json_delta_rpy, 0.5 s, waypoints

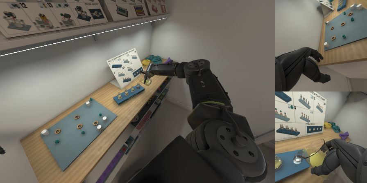R 630 -486 984, 15 13 -98, 71 -70 1, 62, tips 14 4 104, 18 78 105, 4 79 105, -11 79 102, -23 74 92. L 572 448 962, 0 0 -100, -77 64 0, 50, tips 13 -8 105, 20 -71 105, 5 -71 105, -8 -34 56, -18 -33 50. Base. Head -35 44. Camera 122 -48 1484, 59 -42 -69, -57 -82 0

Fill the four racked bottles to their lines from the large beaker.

{"right": {"position": {"x": -0.2, "y": 0.9, "z": 0.0}, "rotation": {"roll": -0.1, "pitch": 0.0, "yaw": 0.0}, "grip": 0.58, "thumb": {"thumb_x": 1.3, "thumb_y": 40.7, "thumb_z": -9.9}, "index": {"index_x": -0.1, "index_y": -21.8, "index_z": -0.7}, "middle": {"middle_x": -0.3, "middle_y": -15.0, "middle_z": -2.0}, "ring": {"ring_x": 0.4, "ring_y": -6.0, "ring_z": 0.1}, "little": {"little_x": 1.0, "little_y": 0.0, "little_z": 0.0}}, "left": {"position": {"x": -0.1, "y": 0.0, "z": 0.0}, "thumb": {"thumb_x": 0.2, "thumb_y": -0.1, "thumb_z": 0.0}, "index": {"index_x": 0.0, "index_y": -0.2, "index_z": 0.0}, "middle": {"middle_x": 0.0, "middle_y": -0.2, "middle_z": 0.0}, "little": {"little_x": 0.0, "little_y": 0.0, "little_z": -0.5}}, "base": {"forward": 0.0, "left": -0.1, "turn_left": 0.0}, "head": {"pan": 0.1, "tilt": 0.0}}
